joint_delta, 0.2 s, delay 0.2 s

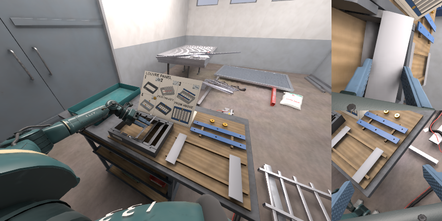R joints -8 55 51 123 -81 100 -19, 348 -391 288, 53 48 -70, 64 -77 -5, 110. L joints 39 59 -46 79 -60 64 -8, 511 286 79, 23 -77 -59, -16 -63 76, 47. Torso joints 458. Base. Camera 112 28 539, 75 26 -61, 32 -95 0

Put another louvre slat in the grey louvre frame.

L499489492454499510503490 B500500500
